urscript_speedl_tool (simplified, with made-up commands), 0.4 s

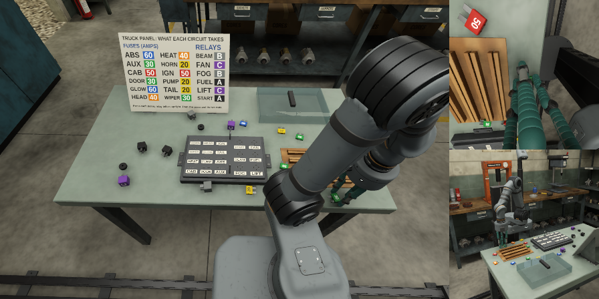R 372 630 281, 0 100 0, 67 0 -74, 34. Base. Head 2 54. Camera 646, 0 81 59, 100 0 0

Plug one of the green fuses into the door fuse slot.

speedl(in_tool([-0.096, -0.093, -0.089, -0.16, -0.14, 0.51]), a=5)
rq_move(192)
set_base([0.000, 0.000, 0.000])
set_head([0.00, 0.00])
